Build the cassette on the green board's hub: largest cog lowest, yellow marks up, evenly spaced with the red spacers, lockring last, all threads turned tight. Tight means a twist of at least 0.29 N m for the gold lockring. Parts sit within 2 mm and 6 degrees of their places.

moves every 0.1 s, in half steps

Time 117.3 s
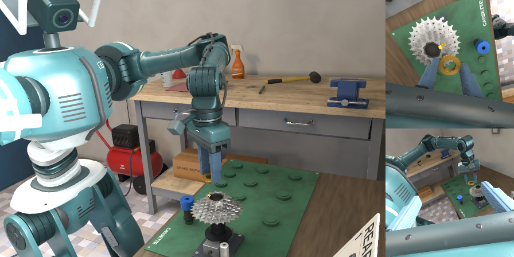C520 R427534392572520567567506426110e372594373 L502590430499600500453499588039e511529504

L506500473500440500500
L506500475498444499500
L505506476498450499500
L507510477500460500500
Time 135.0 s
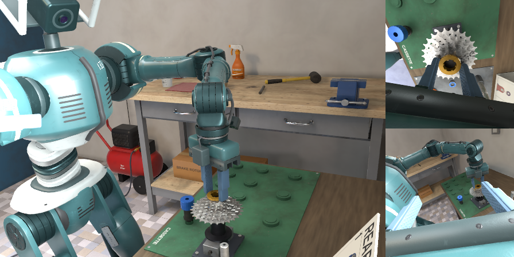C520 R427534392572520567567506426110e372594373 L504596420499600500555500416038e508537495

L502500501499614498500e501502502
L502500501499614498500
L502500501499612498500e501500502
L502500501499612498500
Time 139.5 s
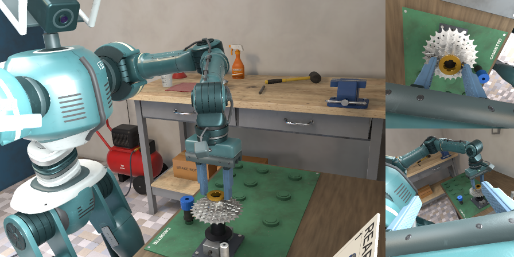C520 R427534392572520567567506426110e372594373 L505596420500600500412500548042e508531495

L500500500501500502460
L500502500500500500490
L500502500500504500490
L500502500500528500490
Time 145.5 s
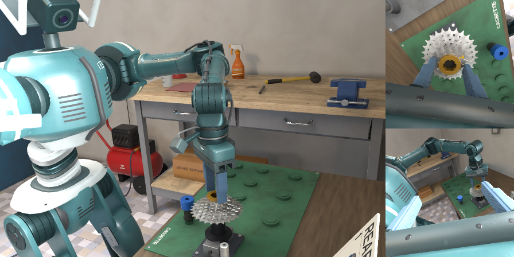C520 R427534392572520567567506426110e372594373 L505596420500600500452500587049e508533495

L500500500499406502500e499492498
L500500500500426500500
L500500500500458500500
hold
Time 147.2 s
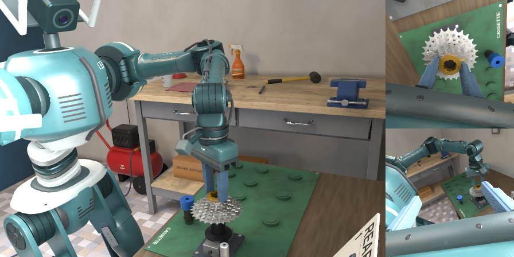C520 R427534392572520567567506426110e372594373 L505597420500600500454500589039e508532495

L500500500501610498500
L500500500500608500500e501504502
L500500500500608500500
L500500500501608498500
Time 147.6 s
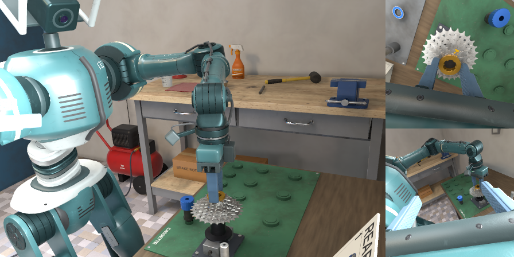C520 R427534392572520567567506426110e372594373 L505597420500600500534500594039e508534495

L500500500501608498500e500502500
L500500500501610498500
L500500500501610498500
L500500500502608499500
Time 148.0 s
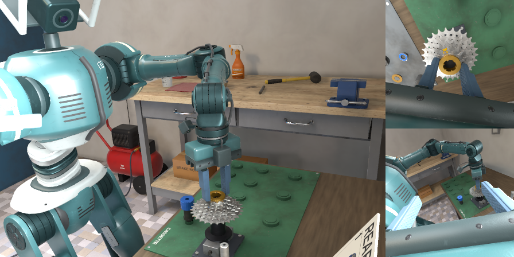C520 R427534392572520567567506426110e372594373 L505597420500600499587501548039e508536496

L500500500502608499500e498498499
L500500500501610496500
L500500500499610498500
L500500500499608498500
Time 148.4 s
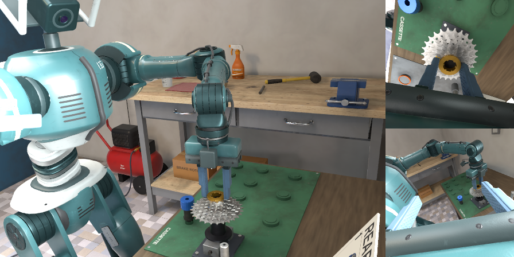C520 R427534392572520567567506426110e372594373 L504597420499600500591500459039e508537495

L500500500501608498500e499498502
L500500500501610498500
L500500500499610498500
L500500500499608498500
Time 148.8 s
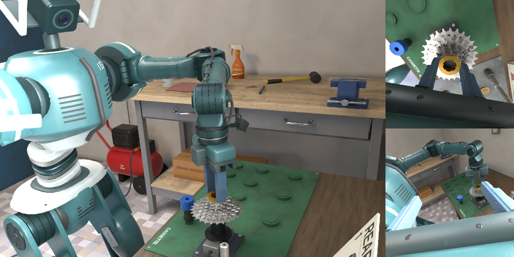C520 R427534392572520567567506426110e372594372 L504597420500600500532500405039e508538495

L500500500501606498500e500500500
L500500500500590500500
L500500500500572500500
L500500500500552500500
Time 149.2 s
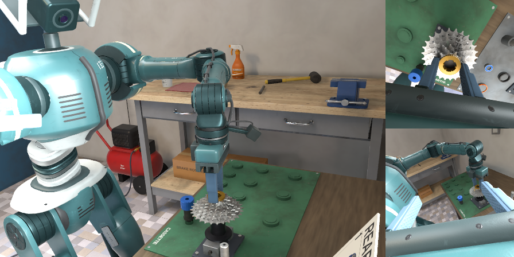C520 R427534392572520567567506426110e372594373 L504597420500600500466500406039e508538495

L500500500500536500500
L500500500500524500500
L500500500500516500500
hold
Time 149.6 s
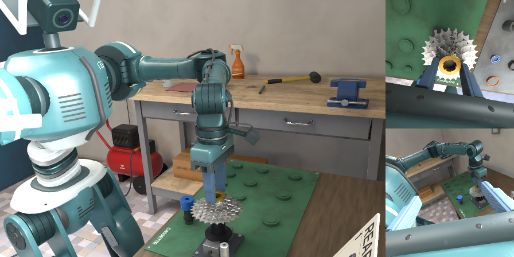C520 R427534392572520567567506426110e372594373 L504597420500600500450500414039e508539495

hold
L500500500500502500524
L500496500500500500500
L500486500
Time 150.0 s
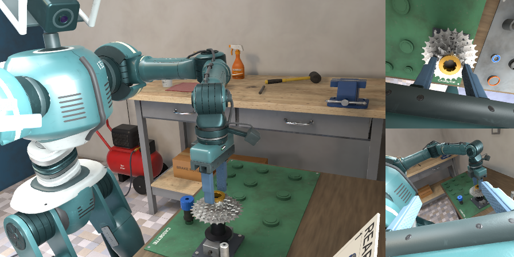C520 R427534392572520567567506426110e372594373 L504596420500600500449500414052e508539495

L497472503e501480504
L493454510e503470511
L490440518e504468514
L482432530e507466525
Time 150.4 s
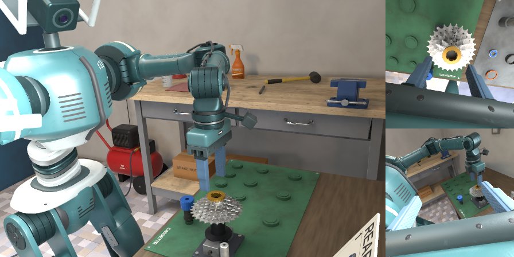C520 R427534392572520567567506426110e372594373 L503587422500600500449500414063e509533497

L475430541e509462538
L475440542e508466536
L478454537
L484470526
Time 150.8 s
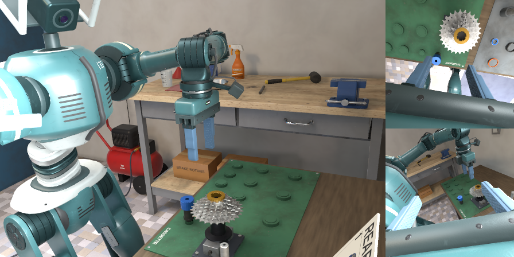C520 R427534392572520567567506426110e372594373 L498574431500600500449500414063e511526505

L490482518
hold
L499498502
hold
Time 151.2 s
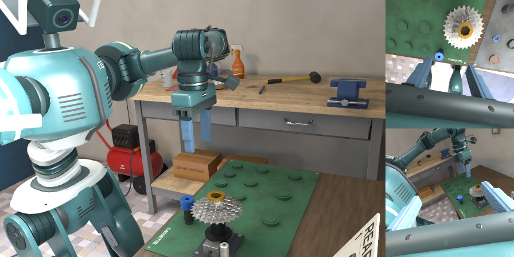C520 R427534392572520567567506426110e372594373 L497572433500600500449500414063e511525506

hold
hold
hold
hold
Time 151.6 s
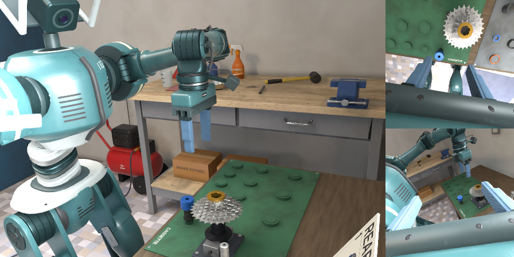C520 R427534392572520567567506426110e372594373 L497572433500600500449500414063e511525506

hold
hold
hold
hold
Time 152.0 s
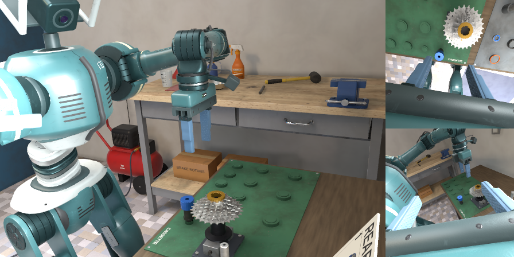C520 R427534392572520567567506426110e372594373 L497572433500600500449500414063e511525506

done
